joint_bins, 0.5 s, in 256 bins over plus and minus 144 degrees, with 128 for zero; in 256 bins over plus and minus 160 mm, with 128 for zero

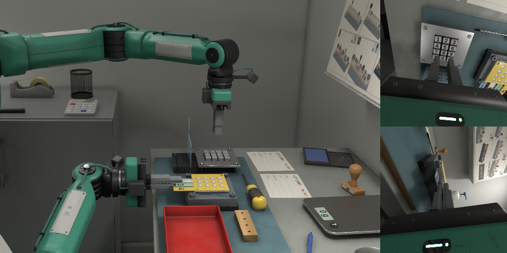R joints 29 13 -70 110 -53 -78 -17, 571 30 49, 100 0 0, 0 0 100, 0. L joints 92 34 -89 79 91 -93 44, 692 218 117, 0 2 -100, -1 -100 -2, 16. Torso joints 490. Base. Camera 485 -1105 559, 10 95 -31, 100 -9 3

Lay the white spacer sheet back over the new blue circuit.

128 128 128 127 128 128 129 0 128 128 128 128 128 128 128 38 128 128 128 128
